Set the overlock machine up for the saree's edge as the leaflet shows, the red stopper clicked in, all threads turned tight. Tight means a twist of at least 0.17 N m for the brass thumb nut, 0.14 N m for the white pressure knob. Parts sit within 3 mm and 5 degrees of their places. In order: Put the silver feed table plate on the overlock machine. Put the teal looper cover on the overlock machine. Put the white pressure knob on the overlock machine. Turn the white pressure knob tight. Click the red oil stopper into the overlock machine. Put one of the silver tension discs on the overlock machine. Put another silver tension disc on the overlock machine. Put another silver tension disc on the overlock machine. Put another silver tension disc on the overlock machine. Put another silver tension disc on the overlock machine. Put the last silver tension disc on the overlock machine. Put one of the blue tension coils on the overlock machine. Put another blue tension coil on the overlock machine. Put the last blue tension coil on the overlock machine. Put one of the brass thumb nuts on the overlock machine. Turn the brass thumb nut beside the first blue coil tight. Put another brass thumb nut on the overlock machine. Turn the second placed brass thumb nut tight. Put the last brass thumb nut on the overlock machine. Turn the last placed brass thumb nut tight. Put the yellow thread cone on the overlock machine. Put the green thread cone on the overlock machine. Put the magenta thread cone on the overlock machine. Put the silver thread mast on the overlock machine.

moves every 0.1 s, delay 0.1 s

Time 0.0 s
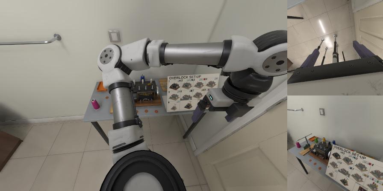C546 R557579299500600500600500503110e476543329

hold
B503499500
B509495500
B519490500
B528484500
B537480500
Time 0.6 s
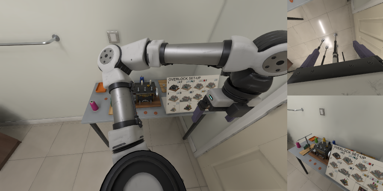C546 R557579299500600500600500503110e475543327

B544476499
B551473499
B555470499
B558468500
B560468500
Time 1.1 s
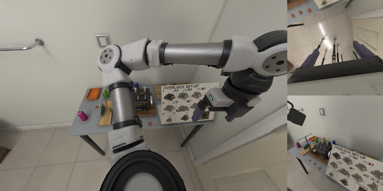C546 R557579299500600500600500503110e474543326

B560468500
B559468499
B556470499
B551472499
B545476500
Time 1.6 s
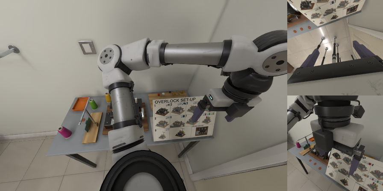C547 R557579298500600500600500503110e474543326

B538480500
B530484500
B521488500
B512493500
hold
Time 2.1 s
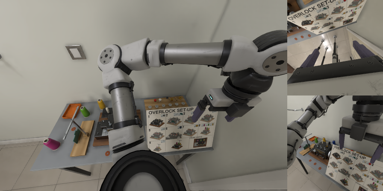C547 R557579298500600500600500503110e476543329

hold
hold
hold
hold
R497504510500497500500
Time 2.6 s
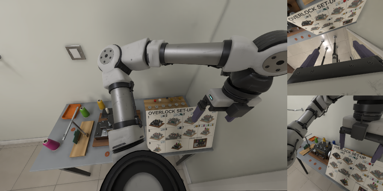C546 R557579299500600500600500503110e476543329

R494508521500493500500
R491514534500489500500
R488517542500487500500
R487518545500486500500
R487518546500486500500
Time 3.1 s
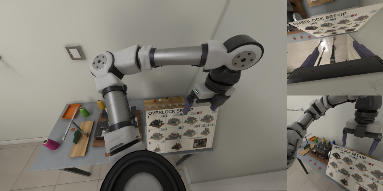C546 R552586316500600500597500522110e466549328

R487519546501486500500
R487519546501485500500
R488520545500485500500
R488522545500486500500
R488525544501486500500
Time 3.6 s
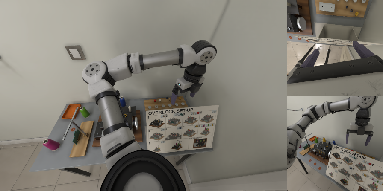C546 R545597341500600499588500547110e458557327

R488527542501486500500
R489528540501487500500
R490529539501487500500
R492527534501488500500
R493523528501490500500
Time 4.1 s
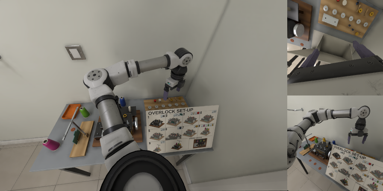C546 R539612361500600499574500567110e457564328

R495516520501493500500
R497510513501496500500
R499505506
hold
R500500500500500500500
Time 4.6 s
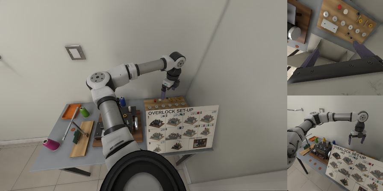C546 R537617368500600500569500572110e457566329

hold
R500501500500499500460
R499510501499494500460
R497522503498488501460
R495536504497482501460
R495545505497477501470
R494549506497474501500
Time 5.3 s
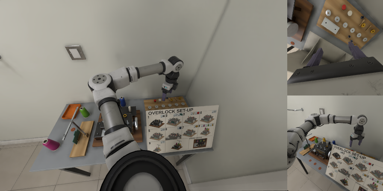C546 R536631369499600496548504588070e457572330

R494550505497474501500
R494550505497474501500
R495548505497475501500
R496543505497477501500
R496536504498481500500
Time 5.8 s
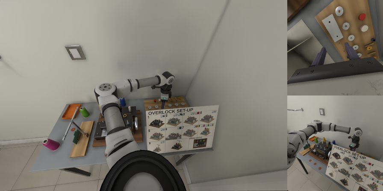C546 R533655372501599490507510599060e458585330

R497526503499487500500
R498516502499491500500
R500507501
hold
R500500500
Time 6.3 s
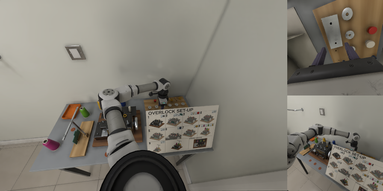C546 R532665373502599488489513599060e459590330

hold
R500501500500500500497
R504508500501500501500
R507516500
R507519499501500500500
R505518499501500500500
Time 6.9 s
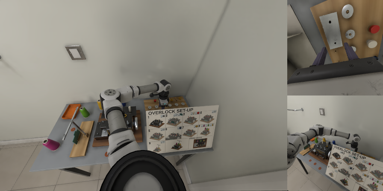C546 R534670373502599489488512599057e461592331

R503515499
R501512499501500500500
R500507499
hold
R500500500
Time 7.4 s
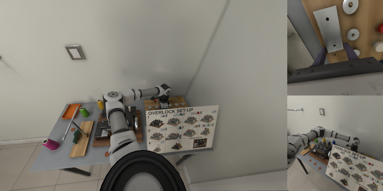C546 R535675373502599490488510599057e462595331

R500500500500500500460
R500500500500500500460
R500500500500500500460
hold
R500500500500500500490
R500500500500500500490
R500500500500500500490
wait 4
R500487500
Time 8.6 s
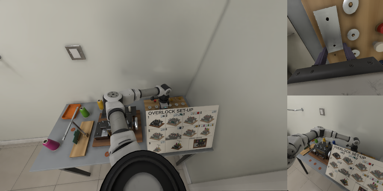C546 R535675373502599490488510599049e462595331

R498472499
R492458497500504500500e488482497
R487451494501509500500
R483448493502513500500
R481449491502514500500
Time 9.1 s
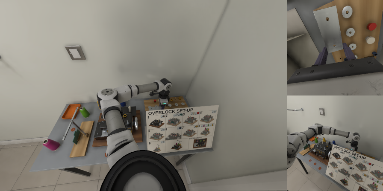C546 R531657371501600492497508600049e454584328

R480449490502514500500
R480448490502514500500
R480448491502514500500
R479448491502514500500
R478449490502514500500
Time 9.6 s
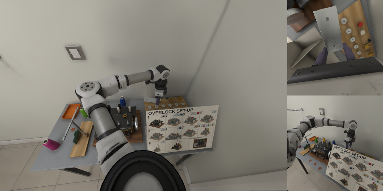C546 R519627365500600497526503597049e443569320

R476452489502515500500
R469461485501515500500e476488475
R460472481501515500500
R454486477500515500500
R450495475499515500500
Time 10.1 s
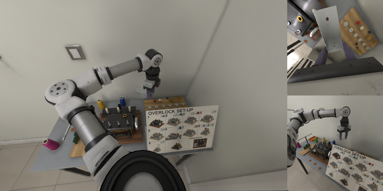C546 R501609356500600500552499586049e429563304

R450500475499514500500
R450500475500514501500e472495449
R450501475500514501500e475494446
R449502475500514500500e478504446
R450505475499514500500e481512448
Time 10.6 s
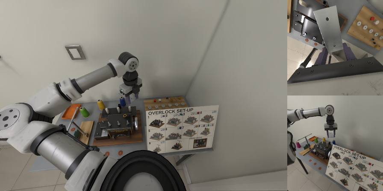C546 R474609342501600500572499569049e414565277

R450506475499514501500e486500445
R450507475500514501500e491497445
R450507475500514500500
R450508475500514500500
R450508475500514501500e500506451
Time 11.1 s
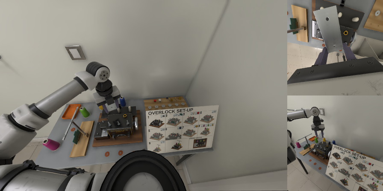C546 R448613328501600500588499548049e409569248

R451509475500514501500e504497454
R453512476500514501500e505502458
R461525481500515500500e504515469
R471538486500515500500
R485544492500513501500
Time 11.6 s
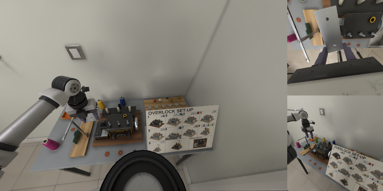C546 R426624317501600500597499523049e411575229

R495541497500510501500
R500531500501507501500
R501520501501504500500
R501509500500502500500
hold
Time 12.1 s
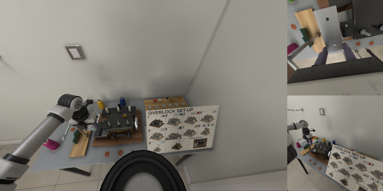C546 R425639316500600500599500511049e412582228

hold
R500502500501500497500
R500506500501500494500
R501511499502499490500
R501516499502499489500
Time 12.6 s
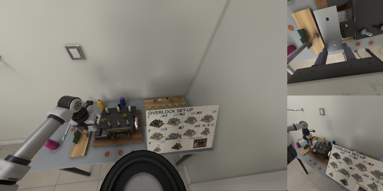C546 R425642316508600501599492511049e412585226

R500525499501500493500
R500531500
R500529500
R500523500e503515499
R500515500
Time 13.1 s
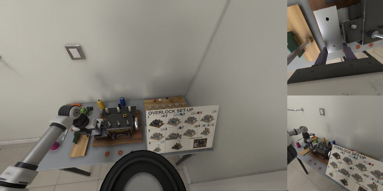C546 R425656316515599502598485511049e413594225

R501510500
R500507500
R500506500
hold
hold
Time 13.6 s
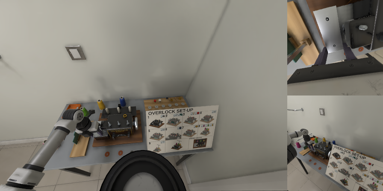C546 R425660316514599502598486512049e414597225

R500502500500500499510
R500501500
hold
hold
hold
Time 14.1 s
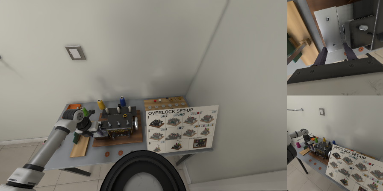C546 R425660316515599502598485512059e414597225

hold
hold
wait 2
R500487500
R500473500
R500460500
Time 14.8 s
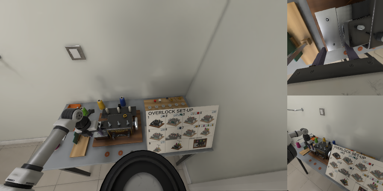C546 R425652315515599502598485512059e413594225

R498452501500498500483
R488452500498485502500
R478457499497471504500
R471461498497464505500
R469462497497462506500
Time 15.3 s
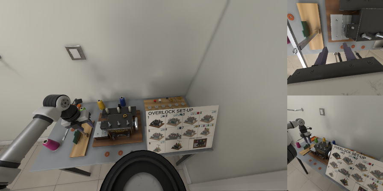C546 R417631315509600503589491545042e412579224

R468463497496460506500
R467466497496460506500
R462476497498460504500
R459487497499460502500
R462496497500460500500
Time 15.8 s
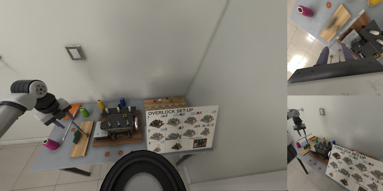C546 R396616313500600500528500596042e413567225

R470503497500462500500
R479517498500471501500
R486531499500481501500e498517500
R494544499500491500500
R498550500500497500500
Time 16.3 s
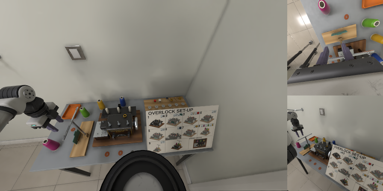C546 R388627312501600500489500599042e412572226

R500548499
R501541499
R501530500
R500519500
R500509500
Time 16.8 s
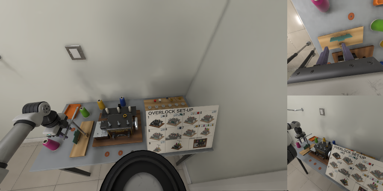C546 R388647312501600500489500599042e412581226

hold
hold
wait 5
R499509507
R498517515
R498521516
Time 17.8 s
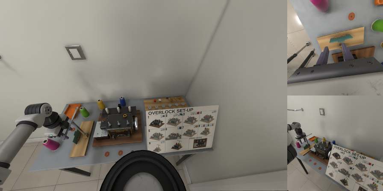C546 R387651315500600500489500599042e411583229

R499519511
R499516505
R500513501
R500508500
R500503500
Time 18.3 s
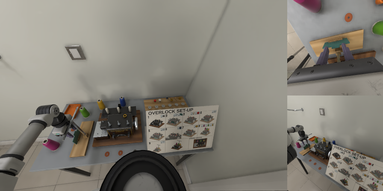C546 R387658318501600500489500599042e411587233

hold
R500500500500500501460
R500500500500500501460
R500499500500500500460
hold
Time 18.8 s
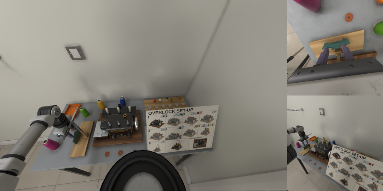C546 R387658318500600500489500599028e411587233

R500500500500500500472
hold
hold
hold
R500487500
R499473500
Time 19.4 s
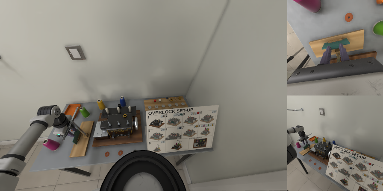C546 R387655318500600500489500599027e411586232

R499459500
R500450500e499479498
R500445500
R500445500
R500445500
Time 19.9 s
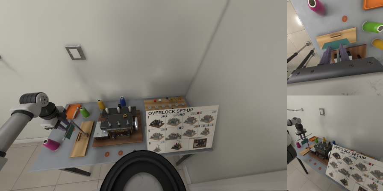C546 R387631318500600500489500599027e411574232

R500445501
R500445501500499500500
R504448500500497500500
R522462499500490499500
R540479498500482499500
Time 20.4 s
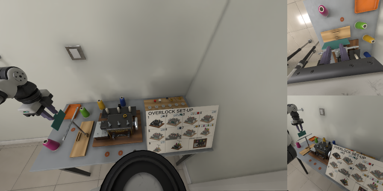C546 R391604318500600500482500598027e413560232

R551492497500477500500
R554499497500474500500
R555504497500471499500
R555507497500469499500
R555510497500467499500
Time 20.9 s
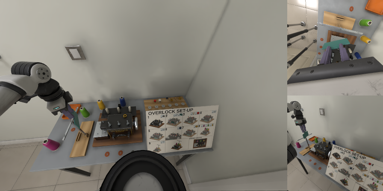C546 R419604317499600500438500578027e415554228

R554513497500464499500
R554515497500463499500e501493504
R554515497501463499500e499499509
R554516497501462499500e499496514
R552518497500463499500e495503520
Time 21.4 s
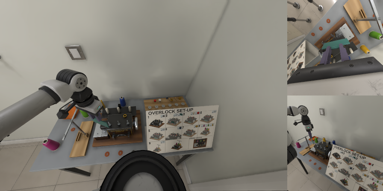C546 R450612315500600500401500515027e416549231

R543524497500470500500e493509522
R531530498500479500500e495508521
R517529499500488499500e497505514
R508524499
R503513499
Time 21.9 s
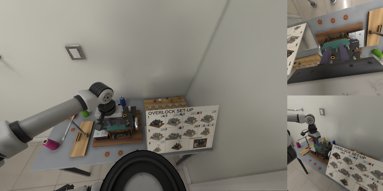C546 R461625315500600500401500488027e413552240

R500504500
hold
hold
R500512501
R500525502500501500500
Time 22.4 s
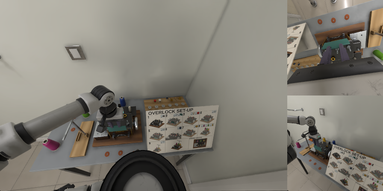C546 R461628315500600500401500488027e413554241

R500534503
R500536503
R500531502500500500500
R500524501
R500517501
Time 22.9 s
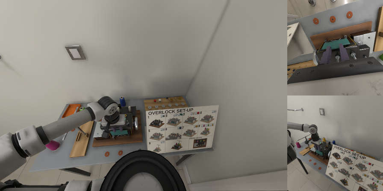C546 R461645316501600500401501489027e410562246

R500513500
R500507500
hold
hold
hold
R500503500
